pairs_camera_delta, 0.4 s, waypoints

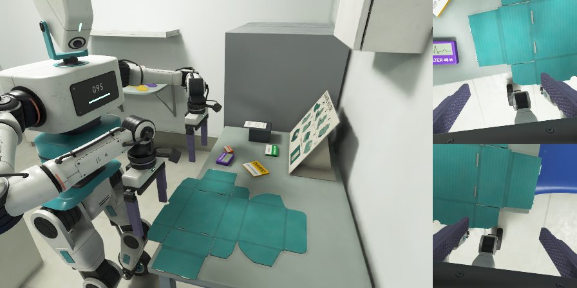R -182 195 738, 0 89 47, -29 45 -85, 128. L -72 25 1057, 0 88 47, -29 45 -85, 128. Base. Camera 650, 0 -88 -47

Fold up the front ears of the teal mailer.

R: position x=+0 y=+1 z=-1 rotation rx=+0.1 ry=+0.0 rz=+0.0 | L: position x=+1 y=+1 z=-2 rotation rx=+0.2 ry=+0.0 rz=+0.1 | base forward=-6 left=+0 turn_left=+1.9
